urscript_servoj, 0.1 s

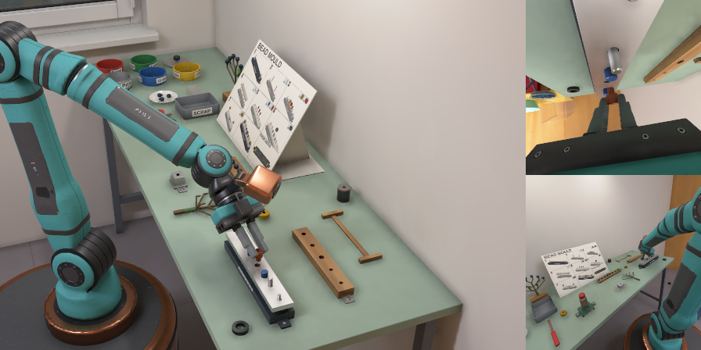R joints 32 -17 135 -65 31 85, 453 -363 87, 31 -74 -60, 92 39 0, 18. Camera 130 -1571 1050, 23 82 -52, 97 -26 1
servoj([0.5518, -0.2894, 2.3558, -1.1299, 0.5356, 1.4777])
rq_move(213)

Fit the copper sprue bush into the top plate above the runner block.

servoj([0.5533, -0.2866, 2.3654, -1.1487, 0.5366, 1.5034])
rq_move(255)
